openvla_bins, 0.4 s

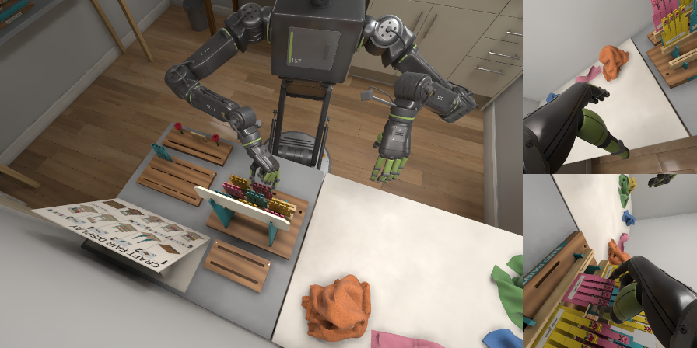R 3 38 788, -22 88 42, 92 32 -21, 32, tips 15 15 124, 15 79 125, 7 45 63, -10 42 56, -22 42 51. L 347 -39 731, 3 46 89, 21 -87 45, 96, tips 15 12 123, 21 -106 124, 4 -106 125, -13 -107 122, -28 -104 102. Base. Camera 876, -3 -47 -88

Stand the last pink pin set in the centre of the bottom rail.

128 128 129 128 128 128 94 127 115 129 127 142 130 128 128 128 128 128 128 128 128 128 128 128 128 128 128 128 255 128 128 128 128 128 128 128 128 128 128 128 128 128 128 128 128 128 128
